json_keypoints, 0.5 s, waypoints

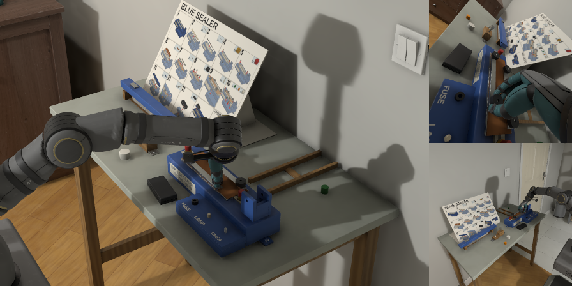R 592 -73 82, 0 0 -100, 49 87 0, 17, tips 12 23 104, 18 52 105, 3 53 105. Base. Camera -109 -1179 1018, 45 71 -54, 85 -53 0
{"arm": {"points": [591.9, -73.5, 202.3, 582.8, -89.6, 82.3, 601.0, -57.0, 82.4], "thumb": [12.4, 22.7, 104.3], "index": [17.9, 52.2, 105.0], "middle": [3.4, 53.1, 105.1]}, "base": [0.0, 0.0, 0.000]}

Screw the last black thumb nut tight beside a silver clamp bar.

{"arm": {"points": [593.6, -75.4, 203.5, 582.5, -94.7, 83.5, 604.2, -55.9, 83.5], "thumb": [12.5, 18.9, 104.5], "index": [18.7, 55.3, 105.4], "middle": [3.8, 57.0, 105.4]}}
